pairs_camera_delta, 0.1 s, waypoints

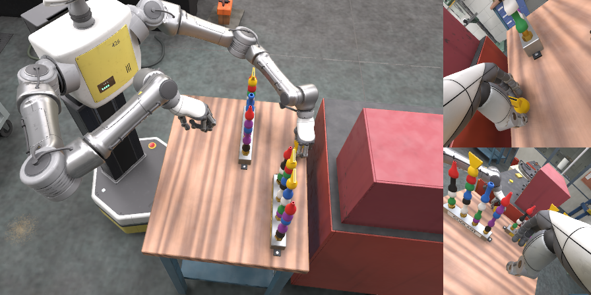R -80 -68 1094, 1 55 83, 100 3 -3, 41, tips 14 22 134, 26 79 135, 7 80 135, -11 44 71. L 313 4 1406, 0 55 83, -11 -83 55, 38, tips 14 -23 134, 26 -77 135, 7 -78 135, -11 -43 71. Base. Camera 1196, 0 -55 -83

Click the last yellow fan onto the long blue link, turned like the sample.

R: position x=-1 y=+0 z=+0 rotation rx=+0.0 ry=+0.1 rz=+0.5 grip=+1 thumb thumb_x=+1 thumb_y=+0 thumb_z=-1 index index_x=+0 index_y=+0 index_z=+0 middle middle_x=+0 middle_y=+0 middle_z=+0 ring ring_x=+0 ring_y=+0 ring_z=-1 | L: position x=+0 y=+1 z=+2 rotation rx=-0.1 ry=+0.2 rz=+0.7 grip=-9 thumb thumb_x=+1 thumb_y=-4 thumb_z=+0 index index_x=+0 index_y=+5 index_z=+0 middle middle_x=+0 middle_y=+5 middle_z=+0 ring ring_x=+0 ring_y=+0 ring_z=+0 | base forward=+0 left=+0 turn_left=+0.0
